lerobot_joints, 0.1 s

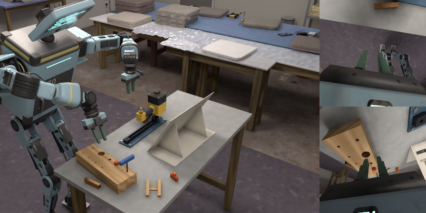R joints 127 25 -124 111 -114 64 112, 516 -130 117, 43 -8 -90, 29 95 5, 25. L joints 95 76 -79 130 84 -89 45, 361 339 145, 1 0 -100, -16 -99 0, 29. Torso joints 451. Base. Camera 1430 -1145 1042, -44 76 -48, 86 51 2
{"right_j1.pos": 127.1, "right_j2.pos": 25.2, "right_j3.pos": -124.1, "right_j4.pos": 111.1, "right_j5.pos": -114.3, "right_j6.pos": 63.7, "right_j7.pos": 112.0, "right_grip.pos": 22, "left_j1.pos": 95.1, "left_j2.pos": 76.2, "left_j3.pos": -79.1, "left_j4.pos": 130.3, "left_j5.pos": 83.6, "left_j6.pos": -88.6, "left_j7.pos": 44.5, "left_grip.pos": 27, "t1.pos": 451.1, "forward.pos": 0.0, "left.pos": 0.0, "turn_left.pos": 0.0}

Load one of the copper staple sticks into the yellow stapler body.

{"right_j1.pos": 126.6, "right_j2.pos": 33.0, "right_j3.pos": -126.1, "right_j4.pos": 114.8, "right_j5.pos": -123.7, "right_j6.pos": 62.6, "right_j7.pos": 107.8, "right_grip.pos": 22, "left_j1.pos": 95.0, "left_j2.pos": 76.1, "left_j3.pos": -79.2, "left_j4.pos": 130.3, "left_j5.pos": 83.5, "left_j6.pos": -88.6, "left_j7.pos": 44.6, "left_grip.pos": 27, "t1.pos": 451.8, "forward.pos": 0.2, "left.pos": 0.1, "turn_left.pos": 0.0}
